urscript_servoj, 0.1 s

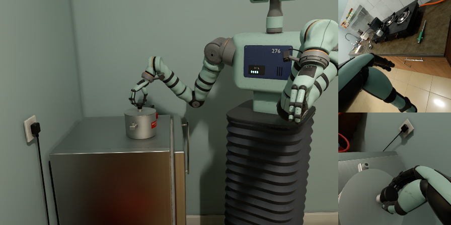R joints -13 26 57 131 83 -125 47, 224 -548 1008, 0 1 -100, 85 -53 -1, 28, tips 11 18 104, 20 59 105, 5 59 105. L joints 59 -10 30 107 43 -154 45, 528 225 1144, 0 0 -100, -100 0 0, 81, tips 13 10 103, 18 -89 104, 3 -90 105. Torso joints 325. Base. Camera 1266 374 1349, -78 -56 -27, -58 82 -3
servoj([-0.2250, 0.4556, 0.9959, 2.2786, 1.4509, -2.1787, 0.8164]) # right
rq_move(167) # right
set_thumb([0.011, 0.018, 0.104]) # right
set_index([0.020, 0.059, 0.105]) # right
set_middle([0.005, 0.059, 0.105]) # right
servoj([1.0333, -0.1745, 0.5194, 1.8732, 0.7492, -2.6871, 0.7821]) # left
rq_move(0) # left
set_thumb([0.013, 0.010, 0.103]) # left
set_index([0.018, -0.089, 0.104]) # left
set_middle([0.003, -0.090, 0.105]) # left
set_torso([0.325])
set_base([0.000, 0.000, 0.0000])

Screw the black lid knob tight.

servoj([-0.1319, 0.4004, 0.8706, 2.3536, 1.1638, -2.4247, 1.3586]) # right
rq_move(213) # right
set_thumb([0.015, 0.035, 0.100]) # right
set_index([0.019, 0.052, 0.103]) # right
set_middle([0.005, 0.052, 0.103]) # right
servoj([1.0329, -0.1740, 0.5172, 1.8710, 0.7481, -2.6848, 0.7830]) # left
set_base([0.000, 0.000, 0.0001])
